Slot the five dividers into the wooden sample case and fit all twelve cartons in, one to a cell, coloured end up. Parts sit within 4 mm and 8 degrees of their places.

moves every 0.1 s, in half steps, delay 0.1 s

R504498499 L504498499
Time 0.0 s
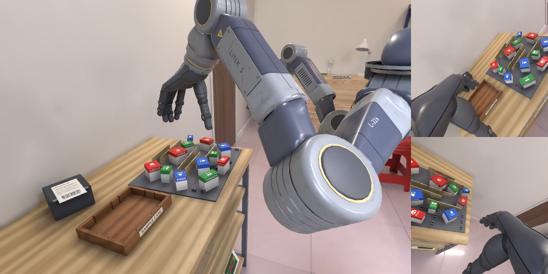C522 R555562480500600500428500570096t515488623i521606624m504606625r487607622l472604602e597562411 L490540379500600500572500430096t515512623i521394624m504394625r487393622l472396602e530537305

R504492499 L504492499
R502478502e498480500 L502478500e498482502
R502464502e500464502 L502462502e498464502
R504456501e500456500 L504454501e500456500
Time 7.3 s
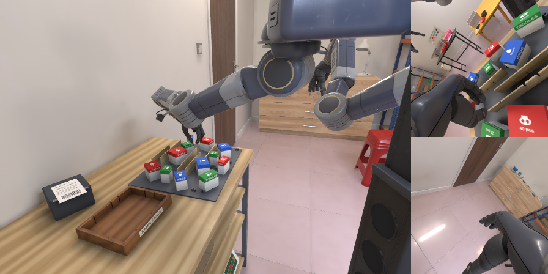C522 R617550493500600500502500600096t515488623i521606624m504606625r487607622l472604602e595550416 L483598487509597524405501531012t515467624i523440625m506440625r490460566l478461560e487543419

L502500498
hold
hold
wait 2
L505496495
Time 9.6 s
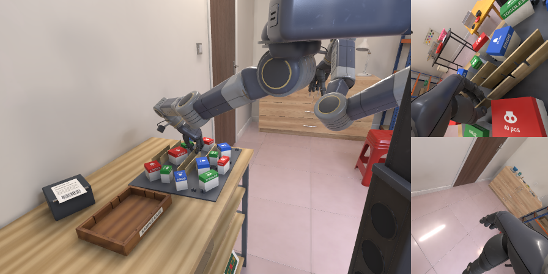C522 R617550493500600500502500600096t515488623i521606624m504606625r487607622l472604602e595550416 L483609488508597524406500533004t515463624i523444625m506444625r490460566l478461560e491545423

Lt500498500m500503500
Lt501495498i500502499m500501499r500500499
Lt501490496i499503498m500503497r500500497l501500498
Lt502487495i499504498m500504497
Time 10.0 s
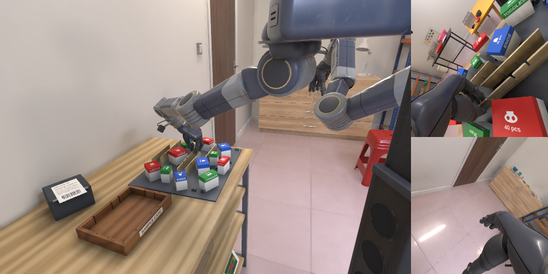C522 R617550493500600500502500600096t515488623i521606624m504606625r487607622l472604602e595550416 L483609488508597524406500533000t515462625i524447626m506446626r490460566l478461560e491545423

Lt501489496r500500497l501499497
Lt501489496i499506497m500506497r500500497
Ll501500498
Li498506498r500500497l500500498
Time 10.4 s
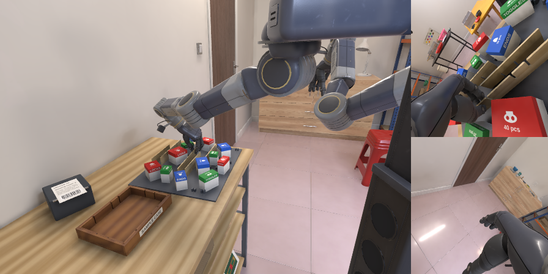C522 R617550493500600500502500600096t515488623i521606624m504606625r487607622l472604602e595550416 L483610488508597524406500533000t515460624i524446625m506446625r490460562l479460556e491545423

hold
Lr500499497l500500498
hold
Lr500499498l500499498
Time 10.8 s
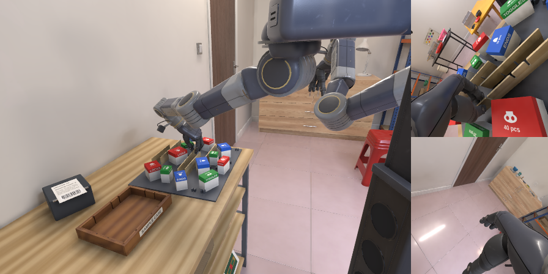C522 R617550493500600500502500600096t515488623i521606624m504606625r487607622l472604602e595550416 L483610488508597524406500533000t515460624i523446625m507446625r490459559l479460554e491545423

hold
hold
L503472497r500499499l500499498
L501446494500498500500e479486480
L493424479502484500500e462494447
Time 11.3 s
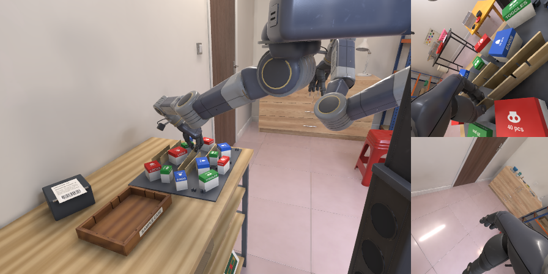C522 R617550493500600500502500600096t515488623i521606624m504606625r487607622l472604602e595550416 L483606488508597524405500533000t515460624i523446626m507446625r490458557l478459551e490545422

L485412460502470500500r499499499
L473424434502452500500
L464450412500436500500
L458474401502428500500
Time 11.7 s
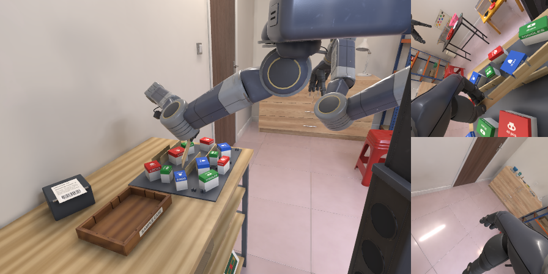C522 R616550493500600500502500600096t515488623i521606624m504606625r487607622l472604602e595550416 L478590477500596527400499505000t515460624i523446625m507446625r490457556l478458551e481547404

L457490397502426500500e520554367
L457496397502426500500e536550375
L455498397502426500500e555556398
L453498398502426498500e578572436
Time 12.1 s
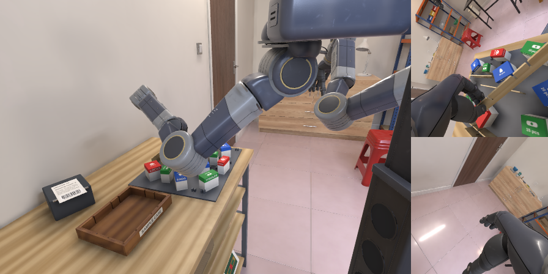C522 R617550493500600500502500600096t515488623i521606624m504606625r487607622l472604602e595550416 L467588455485596524413499450000t515460624i523446625m507446625r490457556l478458551e486559374

L453498398502426498500e591580478
L453498398502426500500e592576510
L453500396502426500500e582560527
L453500396500426498500e566542529
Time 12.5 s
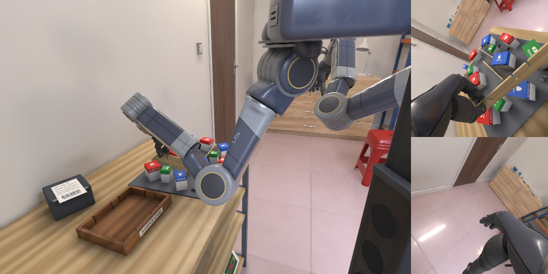C522 R617550493500600500502500600096t515488623i521606624m504606625r487607622l472604602e595550416 L456587432475596515454502411000t515460624i523446625m507446625r490457556l478458551e505576367

L451500396500428498500e550530532
L451500398502428498500e537522537
L452500400502426498500e525516540
L449498399502426498500e513508540
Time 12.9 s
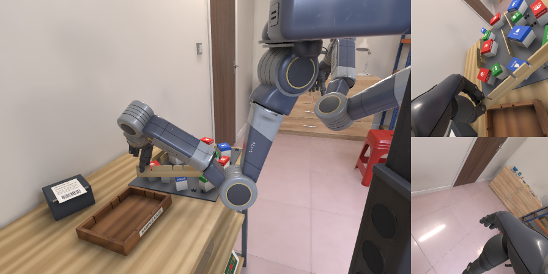C522 R617550493500600500502500600096t515488623i521606624m504606625r487607622l472604602e595550416 L445588409473596502509505401000t515460624i523446625m507446625r490457556l478458551e517583373

L449498399502428498500e501502541
L450504400502428498500e494500538
L448510403502428498500e491498524
L452526410502428498500
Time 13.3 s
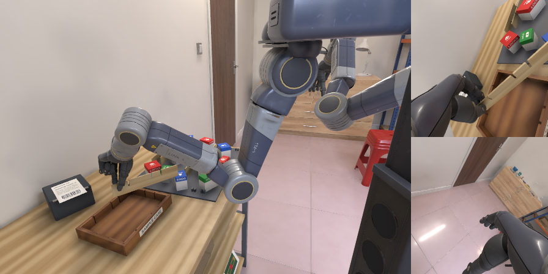C522 R617550493500600500502500600096t515488623i521606624m504606625r487607622l472604602e595550416 L434589386478597489561505421000t515460624i523446625m507446625r490457556l478458551e518584381

L456544422502432498500
L470548449502448500500
L485544479500468500500
L495528497500484500500
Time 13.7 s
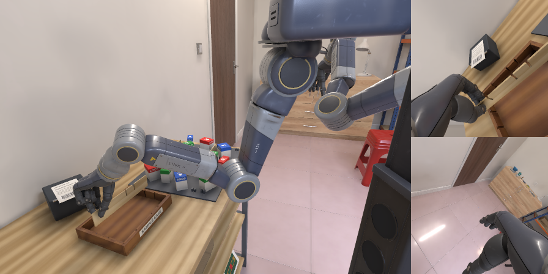C522 R616550493500600500502500600096t515488623i521606624m504606625r487607622l472604602e595550416 L426598370486598483590505456000t515460624i523446626m507446625r490457556l478458551e519585383

L500510502
hold
L500498500
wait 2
L500498500
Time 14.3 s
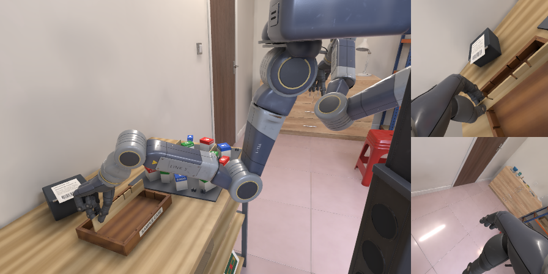C522 R617550493500600500502500600096t515488623i521606624m504606625r487607622l472604602e595550416 L426600370487598482592505460000t515460624i523446626m507446625r490457556l478458551e521585384

L500498500
L500498500
hold
hold
hold
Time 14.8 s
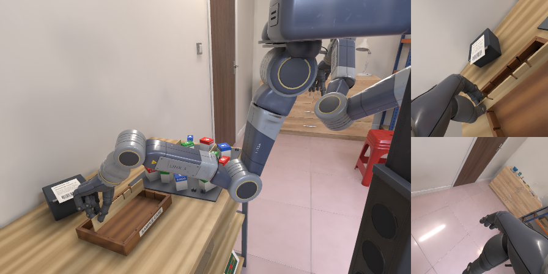C522 R617550493500600500502500600096t515488623i521606624m504606625r487607622l472604602e595550416 L425600371487598482592505460000t515460624i523446625m507446625r490457556l478458551e521585384

L502502498504500499500
L503504497510502498500
L505506497509502496500
L503508497
L502508498500500500500
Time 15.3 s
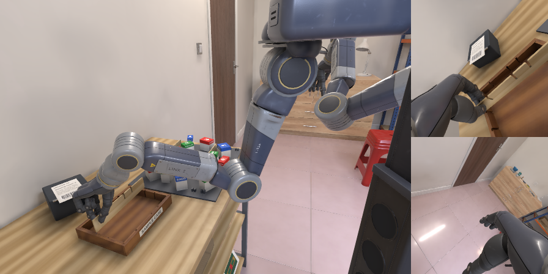C522 R617550493500600500502500600096t515488623i521606624m504606625r487607622l472604602e595550416 L426601371488598487591505459000t515460624i523446625m507446625r490457556l478458551e520585383

L500506500
L500504500
L502504498
L503504495
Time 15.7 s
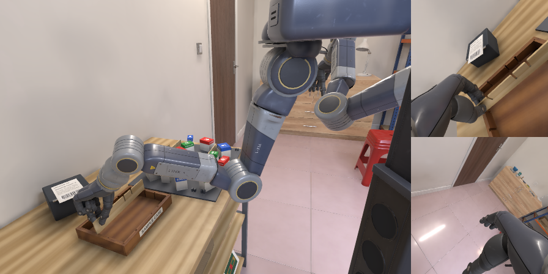C522 R617550493500600500502500600096t515488623i521606624m504606625r487607622l472604602e595550416 L425603371489598487591505459000t515460624i523446626m507446625r490457556l478458551e521585383

L501504496500502500500
L502504498t502490497m499505498
L502502500500498502500
L502502500
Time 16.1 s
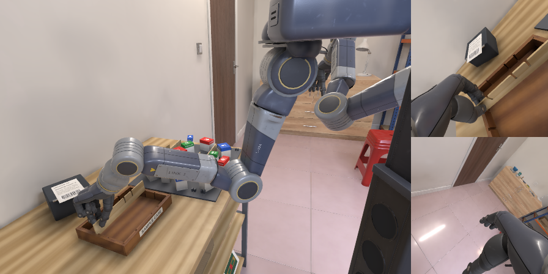C522 R617550493500600500502500600096t515488623i521606624m504606625r487607622l472604602e595550416 L425604371488598487591505459000t515460624i523446626m507446625r490457556l478458551e521585383

L502502500500502500500
L502502500498502500500
L502502500
L502506500496498501500
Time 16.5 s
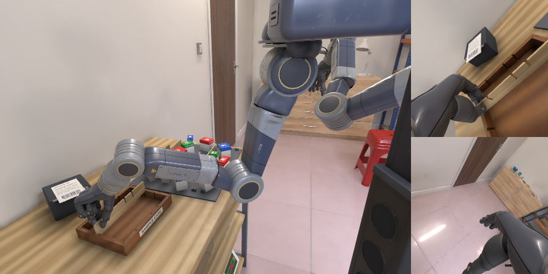C522 R617550493500600500502500600096t515488623i521606624m504606625r487607622l472604602e595550416 L425605371488598486591505459000t515460624i523446625m506446625r490457556l478458551e522586383

L502508500
L504510499
L502510498498500502500
L502510500
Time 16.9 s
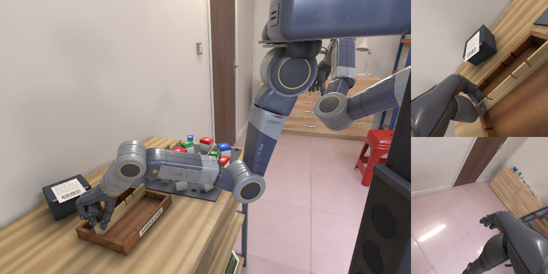C522 R617550493500600500502500600096t515488623i521606624m504606625r487607622l472604602e595550416 L426607371488598484591505459000t515460624i523446625m506446625r490457556l478458551e523586384

L502510500
hold
hold
Lt501491496i500505498m500504498
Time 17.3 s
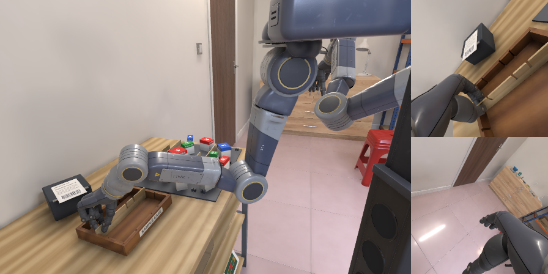C522 R617550493500600500502500600096t515488623i521606624m504606625r487607622l472604602e595550416 L426609371487598483591506459000t515460624i523446625m506446625r490457556l478458551e524587384

Lt501496499i500502499m500502499
L502498498t500501500i500499500m500499500
Lt500502500i499498500m500498500
Lt500503500i500497500m500497500
Lt500504500i500496500m500496500
Lt500504500i500495500m500495500r500500503l500501503
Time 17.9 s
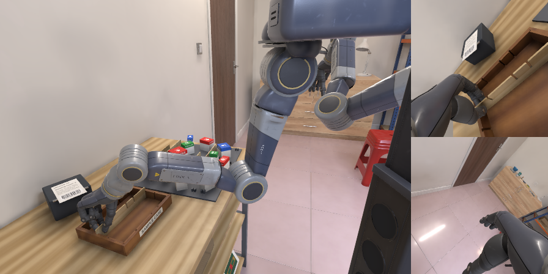C522 R617550493500600500502500600096t515488623i521606624m504606625r487607622l472604602e595550416 L426609371487598483591505459004t515463624i523444625m506444625r490457556l478458551e524587384

L502492500t500503500r500501504
L502470502r501503505l501502506
L504450509502500500500r500502505l501501503
L514444546505500497500r500500504
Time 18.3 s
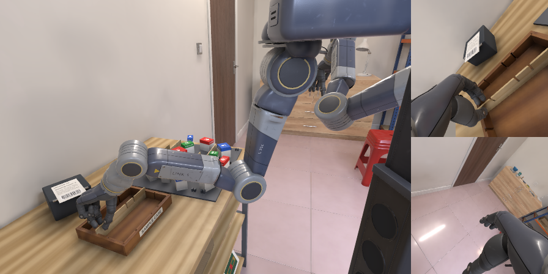C522 R617550493500600500502500600096t515488623i521606624m504606625r487607622l472604602e595550416 L426605371487598484591506459012t515466624i523440625m506440625r490460561l478460555e524586384

L523446585509498496500r500499503l500500502
L528466611511498495500r500500502
L532486620511498494500r500500502
L533496622511498494500l500500502
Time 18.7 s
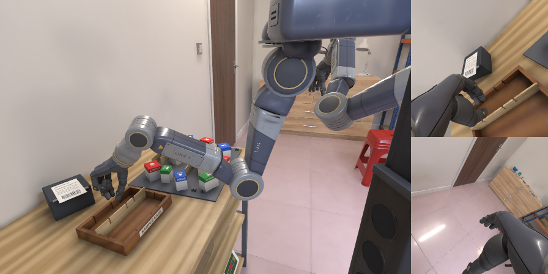C522 R617550493500600500502500600096t515488623i521606624m504606625r487607622l472604602e595550416 L431596392490599490592505461012t515467624i523440625m506440625r490459565l478460558e523586387

L531498622511498494500r500500501
L530500620511498495500l501500501
L530498620511498495500
L533498622511498494500e495496515
